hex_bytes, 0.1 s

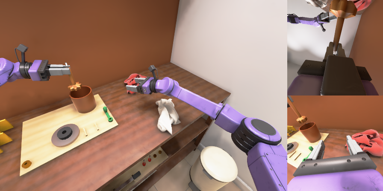R -59 395 558, -84 26 48, 50 1 86, 72. L -345 274 497, 93 17 33, -32 -6 94, 16. Base. Camera 531, 0 65 76, 100 0 0

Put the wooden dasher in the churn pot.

8008008008008008003C98008038078007EC801FFE800800800
